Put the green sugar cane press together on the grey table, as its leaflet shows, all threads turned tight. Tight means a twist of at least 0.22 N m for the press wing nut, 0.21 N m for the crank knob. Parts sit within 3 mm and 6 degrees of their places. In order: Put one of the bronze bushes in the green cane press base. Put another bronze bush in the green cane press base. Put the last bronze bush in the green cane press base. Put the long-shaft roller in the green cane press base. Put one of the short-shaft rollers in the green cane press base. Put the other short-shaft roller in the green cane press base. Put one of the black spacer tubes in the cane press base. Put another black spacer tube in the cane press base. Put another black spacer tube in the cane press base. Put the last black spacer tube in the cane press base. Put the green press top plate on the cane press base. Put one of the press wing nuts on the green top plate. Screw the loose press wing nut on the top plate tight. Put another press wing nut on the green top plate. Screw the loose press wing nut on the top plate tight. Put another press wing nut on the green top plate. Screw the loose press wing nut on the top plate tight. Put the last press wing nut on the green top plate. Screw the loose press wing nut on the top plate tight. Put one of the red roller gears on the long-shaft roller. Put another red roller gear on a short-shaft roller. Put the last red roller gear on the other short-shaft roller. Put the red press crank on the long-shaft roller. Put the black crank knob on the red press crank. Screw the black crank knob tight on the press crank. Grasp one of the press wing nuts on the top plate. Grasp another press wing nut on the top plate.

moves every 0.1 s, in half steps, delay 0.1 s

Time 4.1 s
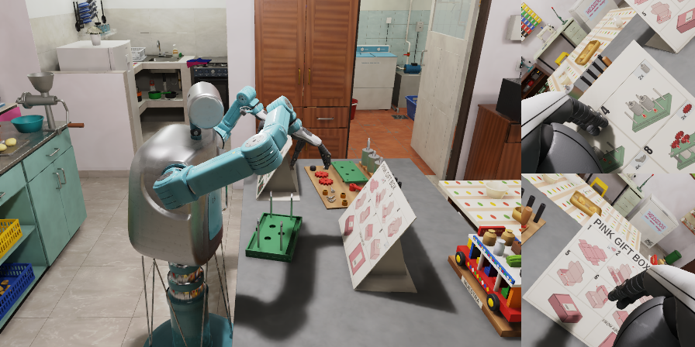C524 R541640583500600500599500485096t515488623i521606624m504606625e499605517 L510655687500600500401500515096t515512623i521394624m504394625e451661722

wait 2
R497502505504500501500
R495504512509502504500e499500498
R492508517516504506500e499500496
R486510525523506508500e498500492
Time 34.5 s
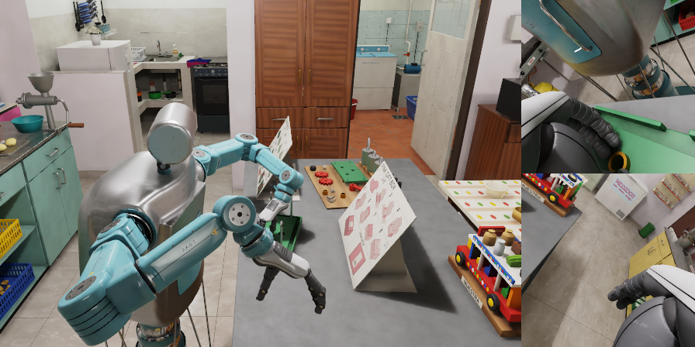C524 R511644415500600500597500477096t515488623i521606624m504606625e428623388 L505704570498600501569501572024t516470623i524430625m506433624e484646641

L500468500
L500486500t500503501
hold
hold
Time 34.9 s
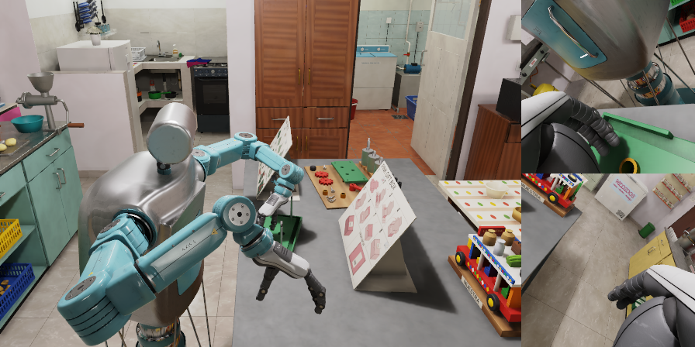C524 R511644415500600500597500477096t515488623i521606624m504606625e428623388 L505699570498600501569501572034t515478624i524429625m506429625e483644641

L500482500
L500460500
L503438503500498500500
L510424508500492500500
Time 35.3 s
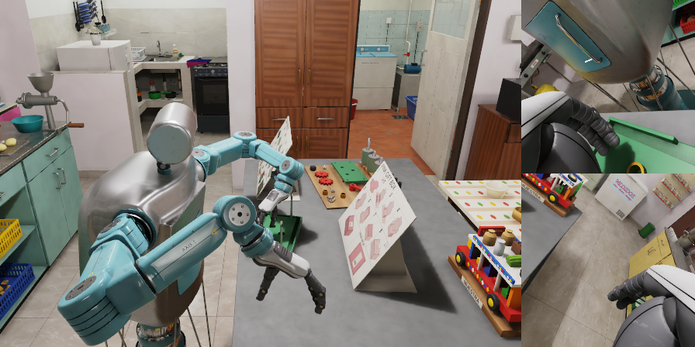C524 R511644415500600500597500477096t515488623i521606624m504606625e428623388 L505693570498600501569501572034t515477625i524429625m506429625e483643641

L534420526500476500500
L556422545500460500500
L569424556500450500500
L572428559500446500500
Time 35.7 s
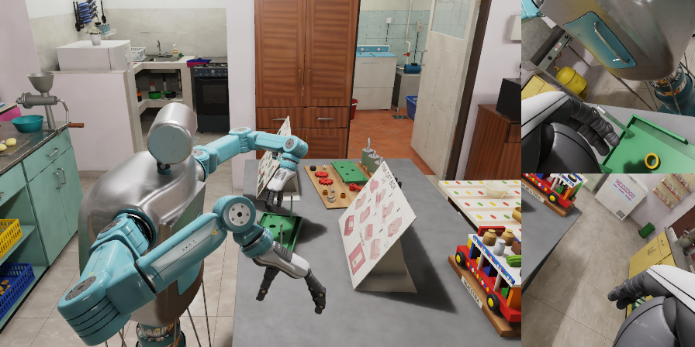C524 R511644415500600500597500477096t515488623i521606624m504606625e428623388 L513676577498600500552501586034t515477625i524429625m506429625e480639643

L573432561500444500500
L573436561500442500500
L570456559502442499500
L570480559502442499500
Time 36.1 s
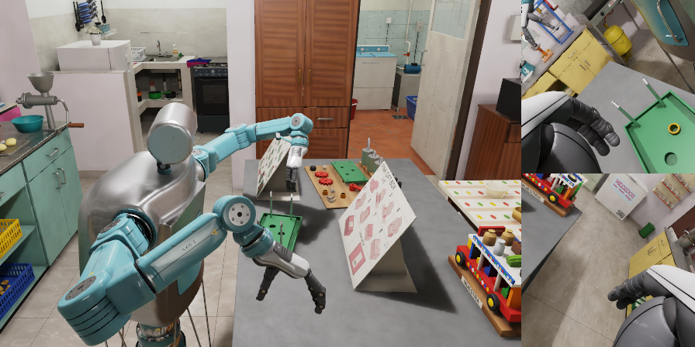C524 R511644415500600500597500477096t515488623i521606624m504606625e428623388 L529661590498600499512501599034t515477625i524429625m506429625e477637645

L568500558501442498500
L566514559501442498500
L563520557502442499500
L562522558502442499500
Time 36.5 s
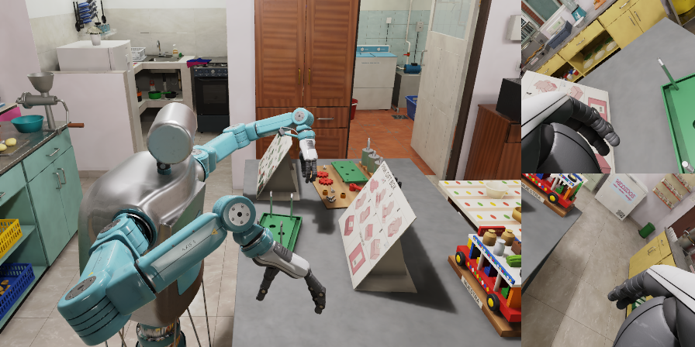C524 R511644415500600500597500477096t515488623i521606624m504606625e428623388 L544662603499600499468501595034t515477625i524429625m506429625e476637646

L561522556501442498500
L559520554501442498500
L557520555502442499500
L554520554502442499500
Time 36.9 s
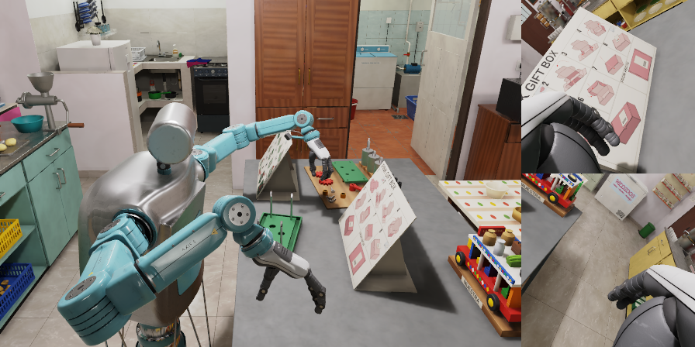C524 R511644415500600500597500477096t515488623i521606624m504606625e428623388 L556666615499600499431500572034t515477625i524429625m506429625e475637646

L552522552501442498500
L549520551501442498500e506498498
L547520551502442499500e511496495
L547520549502442499500e516498491
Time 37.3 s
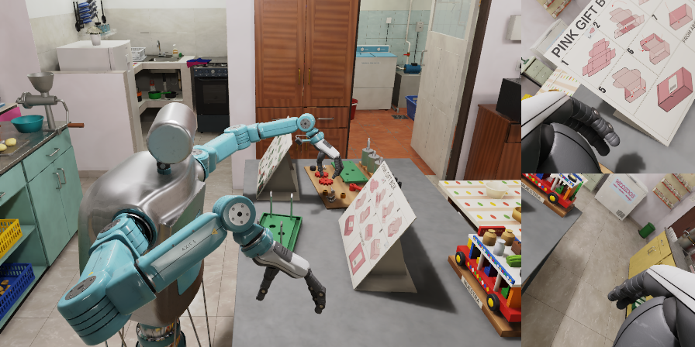C524 R511644415500600500597500477096t515488623i521606624m504606625e428623388 L567670627500600499407500536034t515477625i524429625m506429625e476637645

L544522548502442499500e520498490
L542520548502440499500e523502485
L542518547502442499500e528502482
L538522548502442499500
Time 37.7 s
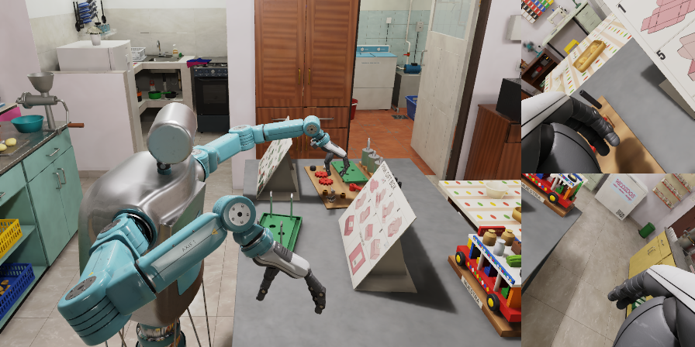C524 R511643415500600500597500477096t515488623i521606624m504606625e428623388 L577674638500600499400500492034t515477625i524429625m506429625e481637643

L537520546502442499500
L535520544502442499500
L533520545502442499500
L531524543502442501500
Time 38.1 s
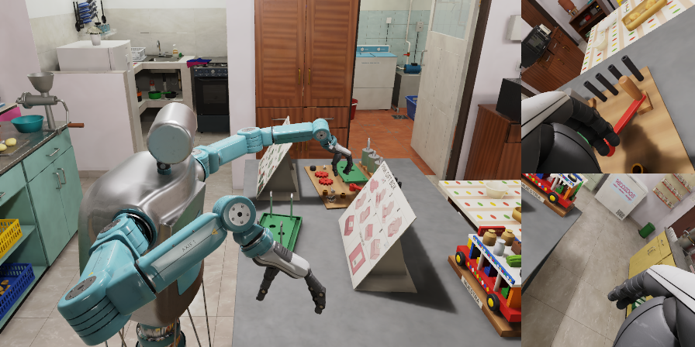C524 R511644415500600500597500477096t515488623i521606624m504606625e428623388 L584678649500600499413500451034t515477625i524429625m506429625e489637637

L527538538502446501500
L521552532502454501500
L514564519504474499500
L505568505504492499500
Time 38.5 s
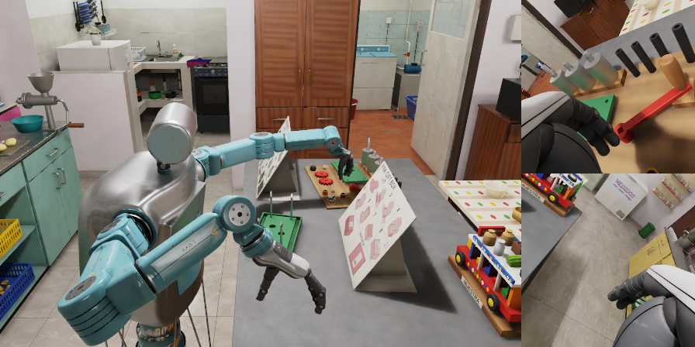C524 R511644415500600500597500477096t515488623i521606624m504606625e428623388 L589686657500600499437499423034t515477625i524429625m506429625e500639626

L502554499
L500534500500500500500
hold
L501504498
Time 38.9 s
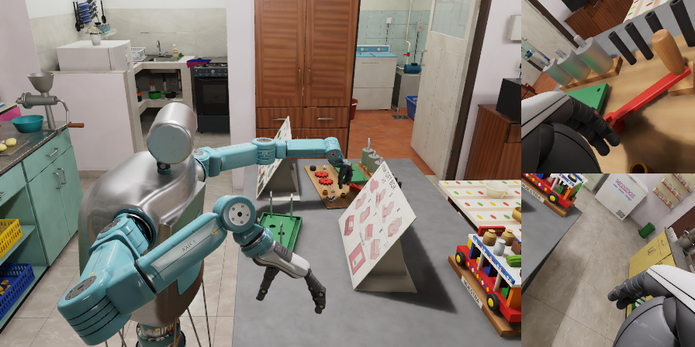C524 R511644415500600500597500477096t515488623i521606624m504606625e428623388 L589696657500600500438500422034t515477625i524429625m506429625e502644624

hold
hold
L501518498
L501536496
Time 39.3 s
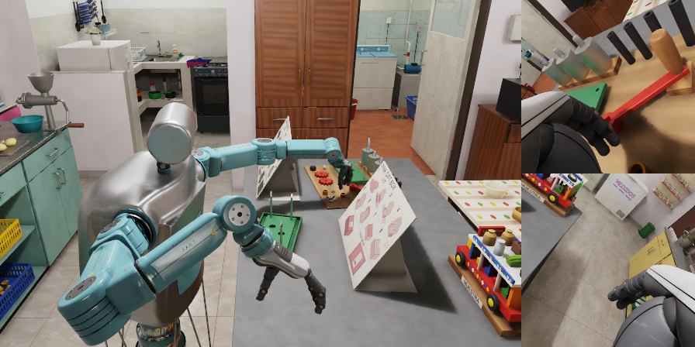C524 R511644415500600500597500477096t515488623i521606624m504606625e428623388 L590697657500600500438500422034t515477625i524429625m506429625e502644624

L501540498
L502534499
L500526500
L500518500
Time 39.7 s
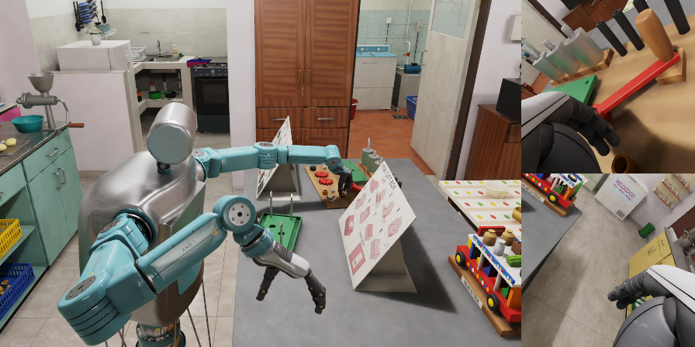C524 R511644415500600500597500477096t515488623i521606624m504606625e428623388 L590705657500600500438500422034t515477625i524429625m506429625e503648622

L500510500
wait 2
Lt500496499i500502500m500502500
Lt500494499i500504500m500504500
Lt500494500i500504500
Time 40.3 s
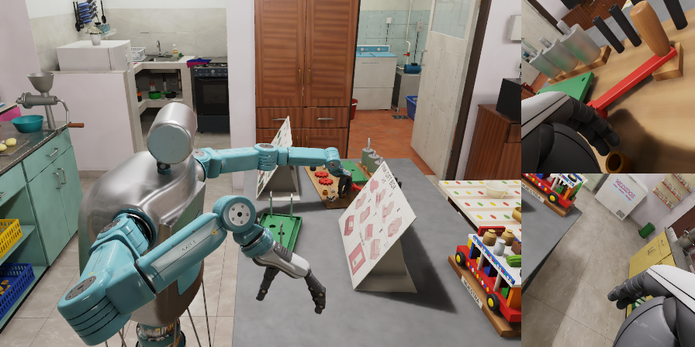C524 R511644415500600500597500477096t515488623i521606624m504606625e428623388 L590707657500600500438500422033t515477625i524429625m506429625e503649621

Li500504500m500504500
Lt500497500i500504500m500504500
Lt500496500i500504500m500504500
Lt500496500i500505500m500504500
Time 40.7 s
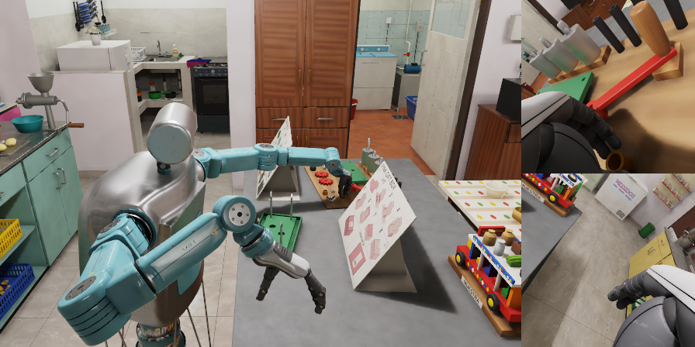C524 R511644415500600500597500477096t515488623i521606624m504606625e428623388 L590707657500600500438500422022t515471624i524434625m506434625e503649621

Lt500501500i500505500m500501500
Lt500499500i500501500
Lt500495498i500501499m500501499
Lt501489497i499502499m500503499
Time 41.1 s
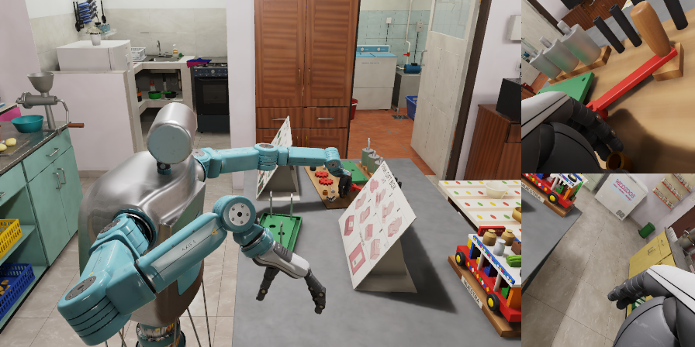C524 R511644415500600500597500477096t515488623i521606624m504606625e428623388 L590706657500600500438500422019t515471625i524438626m506436625e503649621

Lt501491498i499502499
Lt500493498i499503499
L500496500m500504499
L500490500
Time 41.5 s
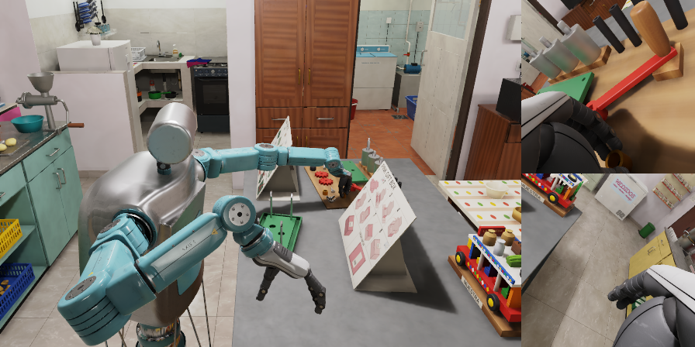C524 R511644415500600500597500477096t515488623i521606624m504606625e428623388 L590707657500600500438500422017t516468624i524437625m506436625e503649621

L500480500i500504499
L500472500
L500468500
L500466500t501493498
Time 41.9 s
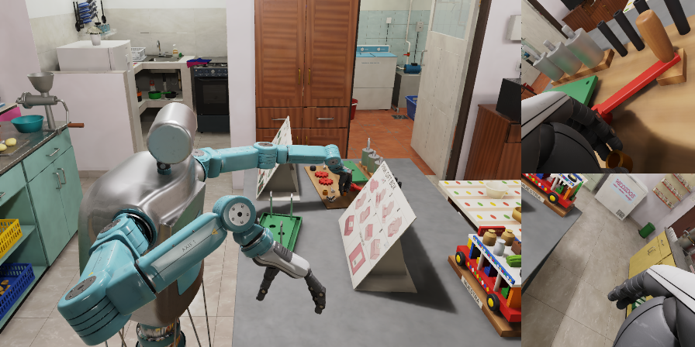C524 R511644415500600500597500477096t515488623i521606624m504606625e428623388 L590703657500600500438500422017t515469624i524437625m507436625e503647622

L500474500501500502500
L500480500t501492498
Li499504499m500504498
hold
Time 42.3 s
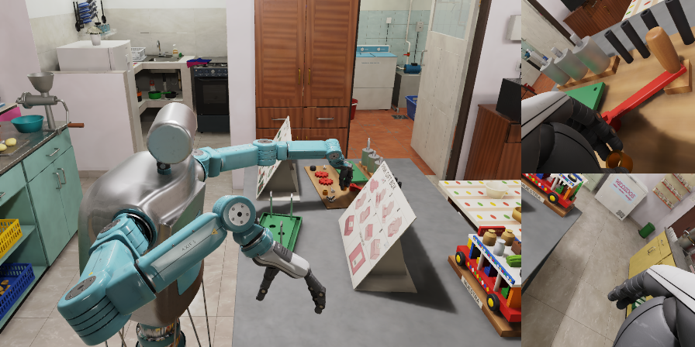C524 R511644415500600500597500477096t515488623i521606624m504606625e428623388 L590697657500600500438500422017t516468624i524437625m507436625e503645623

Lm499505498
hold
L499498498t501491498
L490494488e481490522
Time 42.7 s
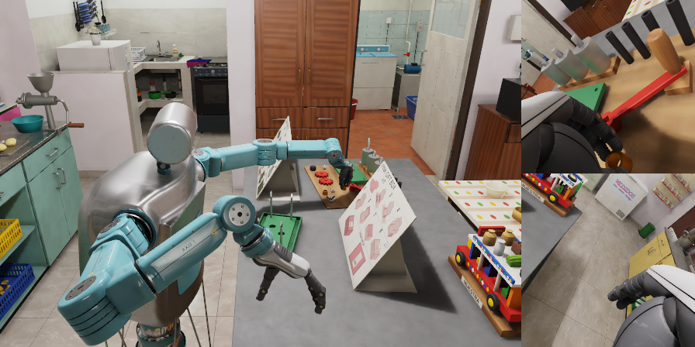C524 R511644415500600500597500477096t515488623i521606624m504606625e428623388 L590697657500600500438500422017t516468624i524437625m506437625e503645623

L477490475500498500500e464486541
L459486457
L449480443500496500500
L437474430500494500500
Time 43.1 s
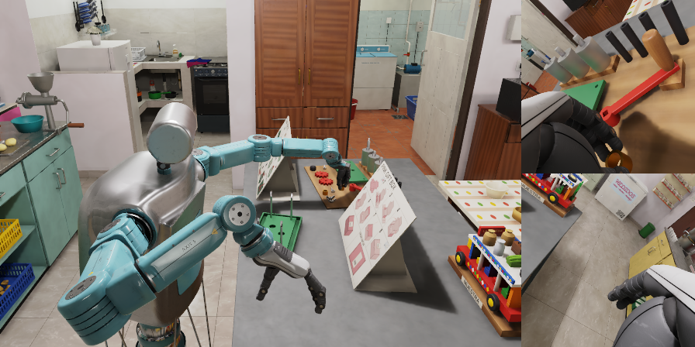C524 R511644415500600500597500477096t515488623i521606624m504606625e428622388 L585695651500600500438500421017t516468624i524437625m506437625e496642631

L429470422
L424470419498496501500
L426470419498494501500
L425470417501494502500
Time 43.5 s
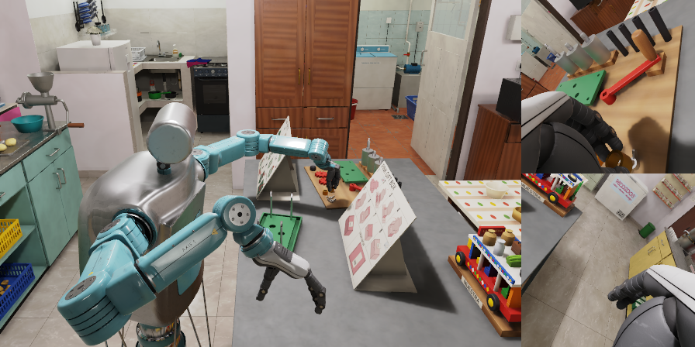C524 R511644415500600500597500477096t515488623i521606624m504606625e428623388 L570689635501600501441501419017t516468624i524437625m506437625e486641640

L425470417501494502500
L425470417e495488504
L428470418499496502500e505486496
L426470419499494502500
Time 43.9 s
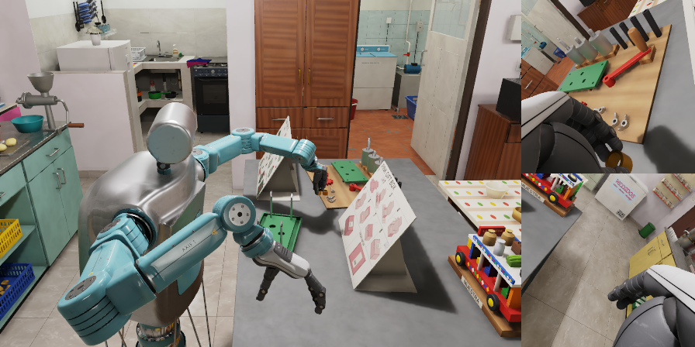C524 R511644415500600500597500477096t515488623i521606624m504606625e428622388 L554682617501600501444502417017t516468624i524437625m506437625e482639642

L428470418501494502500
L436474424501496502500e526476482
L444482432499496502500t499491498i499505499e526452480
L445490436e527442476
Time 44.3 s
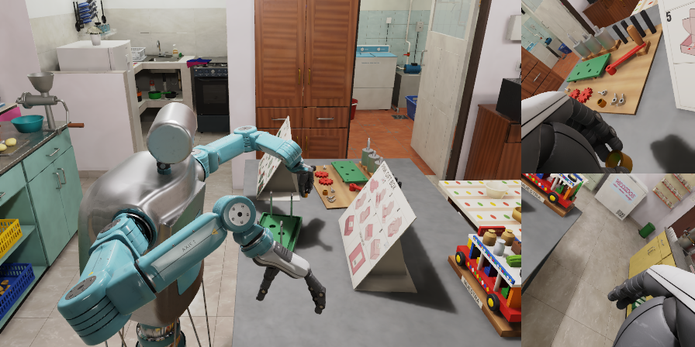C524 R511644415500600500597500477096t515488623i521606624m504606625e428623388 L539677601501600502447502415017t516468624i524437625m506437625e486636639

L440514432501496502500e535456468
L437542428500494500500e546472456
L440564434e552476446
L452572445501496502500e551480442
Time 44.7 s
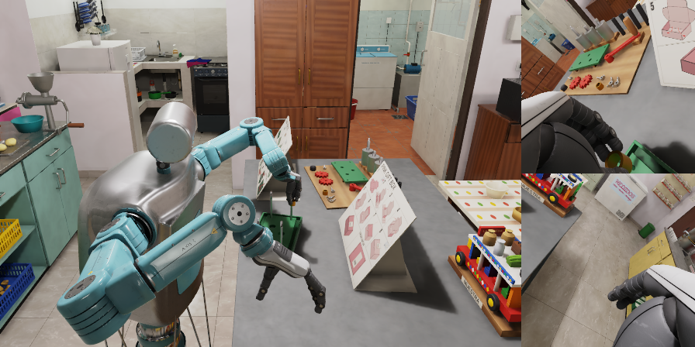C524 R511643415500600500597500477096t515488623i521606624m504606625e428622388 L526680586502600502450502413017t515469624i524438625m506437625e493627632

L467568463e541496453
L480558479
L491542490
L497524497
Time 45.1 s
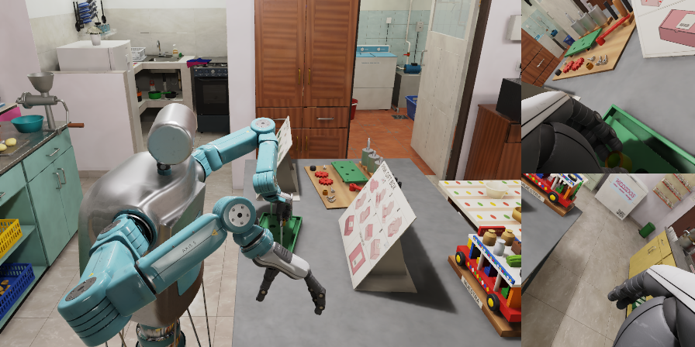C524 R511644415500600500597500477096t515488623i521606624m504606625e428623387 L518694577501600502452503412017t515469624i524438625m506437625e502626622

L500512500
hold
hold
hold
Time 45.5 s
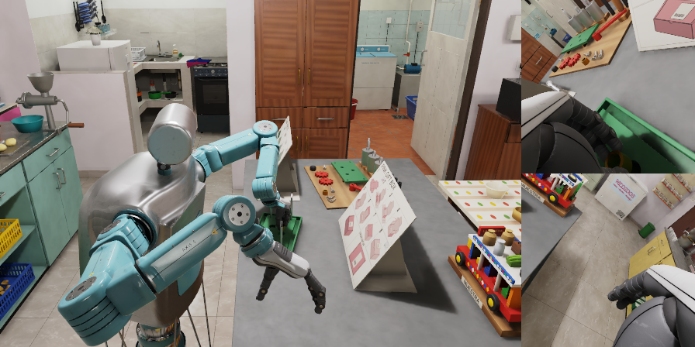C524 R511644415500600500597500477096t515488623i521606624m504606625e428623388 L518698577501600502452502412017t515469624i524438625m506437625e503628621

L500500500498500501500t502491497
L500504500492500502500
L501510502489498505500
L499512504487498506500
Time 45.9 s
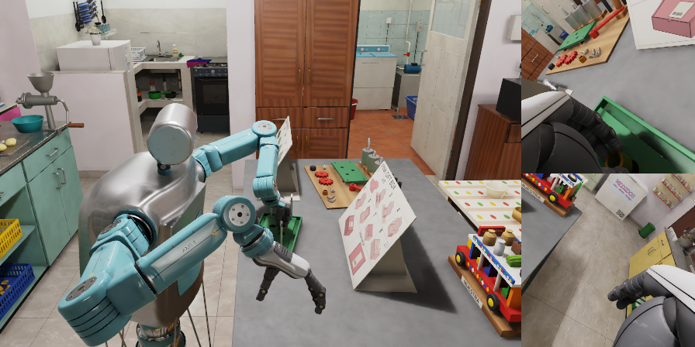C524 R511644415500600500597500477096t515488623i521606624m504606625e428623388 L518698577500600498452498412016t515468624i524437625m506437625e502628623

L501512504487500506500
L501510504489500505500
L501508502
L500508500498500501500
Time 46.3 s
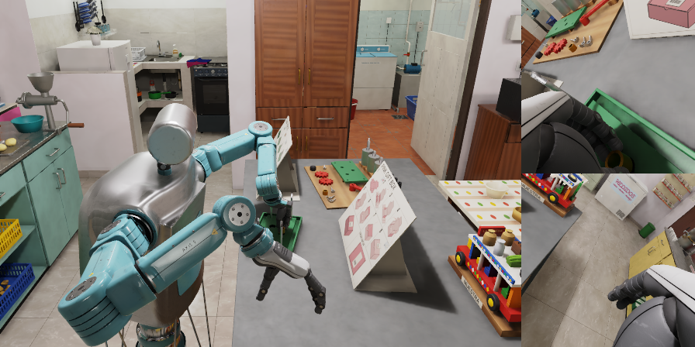C524 R511644415500600500597500477096t515488623i521606624m504606625e428623388 L518701577496599490453489412016t516468624i524437625m506437625e498630628

L500506500
L500504500
L501504502
hold
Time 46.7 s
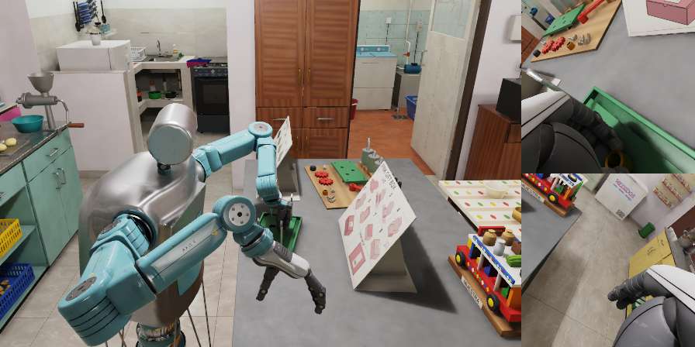C524 R511644415500600500597500477096t515488623i521606624m504606625e428623388 L518702577496599490453489413016t516468624i524437625m506437625e498631628

L501500502
L501500502
L500500500502500499500
L499502498504500499500t500491498i499505498m501504499
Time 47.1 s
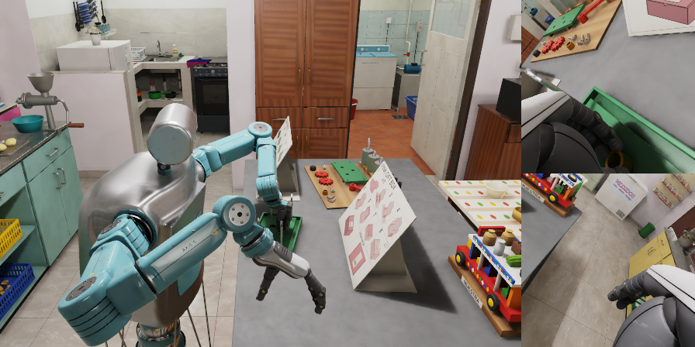C524 R511644415500600500597500477096t515488623i521606624m504606625e428623388 L518702578496599490453489413016t516468624i524437625m506437625e498631629

L499504496507500496500
L497504497511500493500
L496506495512500492500
L498508494511500493500
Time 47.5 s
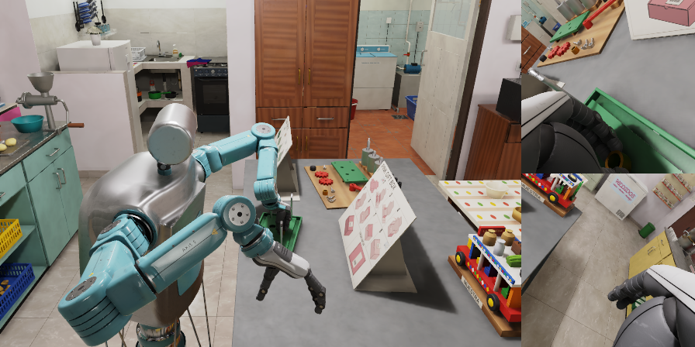C524 R511644415500600500597500477096t515488623i521606624m504606625e428623388 L518703577499600496452496412017t515469624i523438625m507436625e501631625

L499506496507500496500
hold
hold
Lt501494498i499503499m500503499
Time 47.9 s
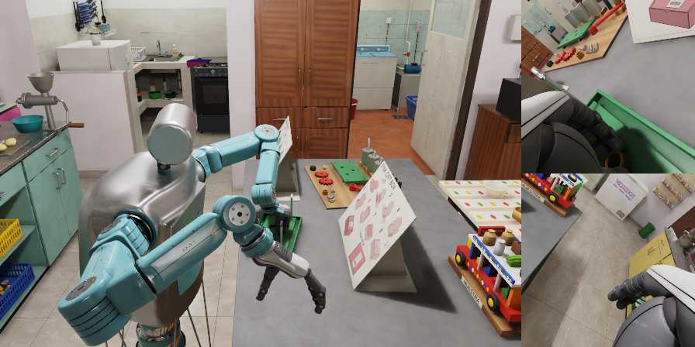C524 R511644415500600500597500477096t515488623i521606624m504606625e428623388 L518704577502600501452501412017t515468624i524438625m507436625e504632621

Lt500498500i500501500m500501500
Lt500501500i500499500m500499500
Lt500502500i500499500m500499500
Lt500502500i500498500m500498500
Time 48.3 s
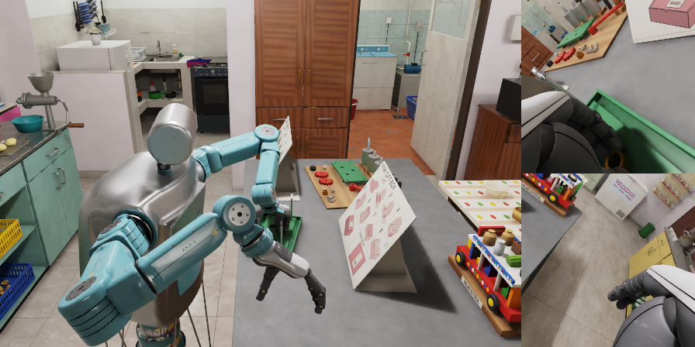C524 R511644415500600500597500477096t515488623i521606624m504606625e428623388 L518704577502600500452501412019t515469624i524436625m507435626e504632621

Lt500503500i500498500m500498500
Lt500507500i500495500m500495500
Lt500508500m500495500
Lt500508500m500497500
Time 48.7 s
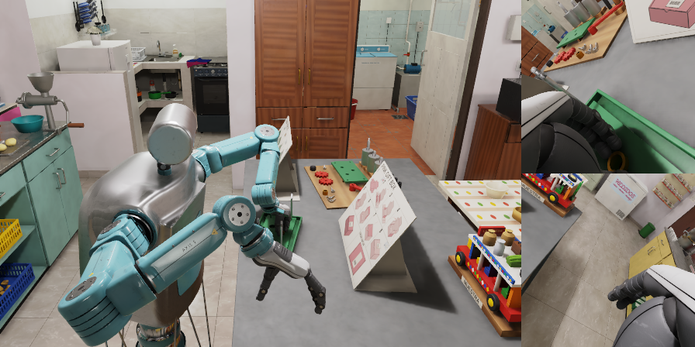C524 R511644415500600500597500477096t515488623i521606624m504606625e428623388 L518704577502600500452501412026t515473624i524433625m507432625e504632621

Lt501506500
hold
hold
Lt500499501
Lt500496500i500502500m499502499
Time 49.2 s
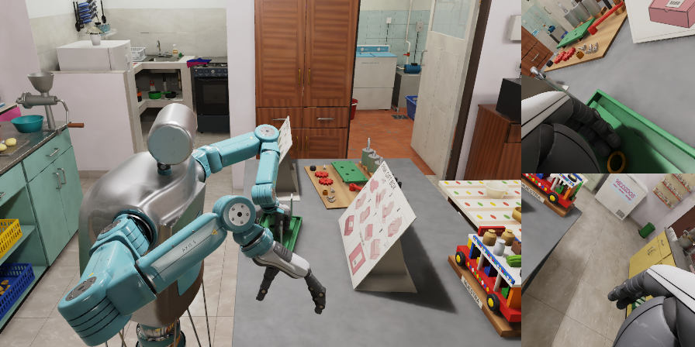C524 R511644415500600500597500477096t515488623i521606624m504606625e428623388 L517704577502600500452501412034t515479624i524430625m507430625e504632621

Lt500492499i500504499m499504499
Lt500498500i500499500m499500500
L501496502t500501500i500497500m500497500
L501480502t500504501e495486504
L503462503e490474509
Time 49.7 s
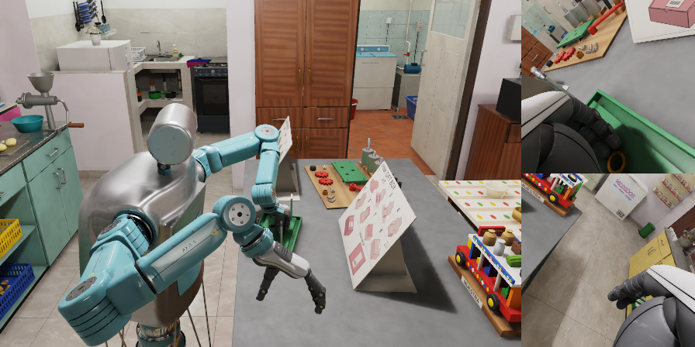C524 R511644415500600500597500477096t515488623i521606624m504606625e428623388 L517704577502600500452501412030t515475624i524431625m506431625e504632621

L508440512500498500500t500501500i500499500e479468522
L515424523501494502500e470468533
L525410537501492502500e455460541
L533406551500490500500e446458546
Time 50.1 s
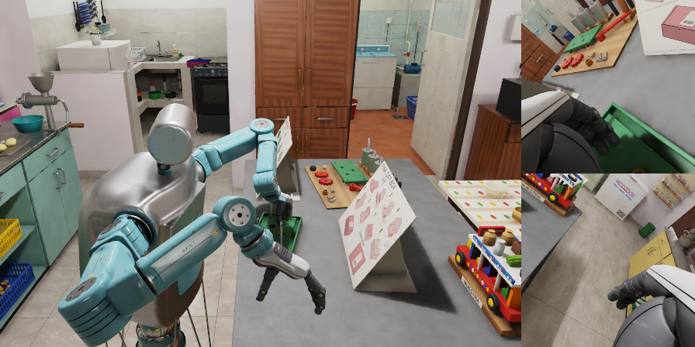C524 R511644415500600500597500477096t515488623i521606624m504606625e428623387 L519692580501600500454501411034t515478624i524429625m506428625e499626626

L539416566500488500500e445474542
L548434576500484500500
L555470586500482500500
L560504596502482499500
